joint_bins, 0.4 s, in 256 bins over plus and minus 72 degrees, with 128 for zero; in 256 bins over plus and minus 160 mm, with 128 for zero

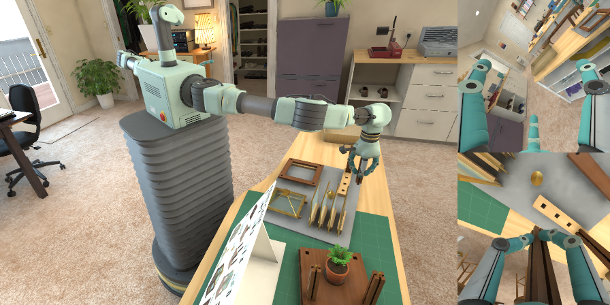R joints 89 75 -105 66 -110 89 117, 430 -635 125, 0 0 -100, 89 46 0, 14, tips 0 -8 145, 16 8 146, -16 9 146. L joints 45 99 -66 117 3 41 122, 419 326 335, 57 -81 -13, -79 -50 -36, 142, tips 0 82 147, 71 -41 147, -71 -41 147. Torso joints 336. Base. Camera -418 -973 740, 49 69 -52, 79 -61 -7

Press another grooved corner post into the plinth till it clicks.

127 143 129 124 128 129 101 1 128 128 128 128 128 128 128 128 128 128 128 128 128 128 128 128 255 128 128 128 128 128 128 128 128 128 128 128 128 128
